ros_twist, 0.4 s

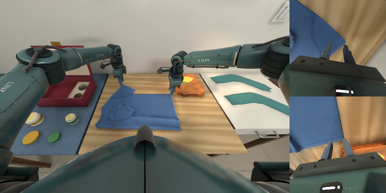R 535 -165 856, 0 -1 -100, 100 -1 0, 33. L 617 159 857, -1 -1 -100, 100 0 -1, 36. Base. Head 0 49. Camera 107 0 1288, 66 0 -75, 0 -100 0

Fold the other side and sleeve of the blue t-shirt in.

right_twist: {linear: {x: 0.005, y: 0.002, z: -0.062}, angular: {x: 0.00, y: 0.00, z: 0.00}}
right_gripper: {position: 0.033}
left_twist: {linear: {x: 0.015, y: -0.001, z: -0.062}, angular: {x: 0.00, y: 0.00, z: 0.00}}
left_gripper: {position: 0.036}
cmd_vel: {linear: {x: 0.001, y: 0.000}, angular: {z: 0.000}}
head: {pan: 0.00, tilt: 0.00}
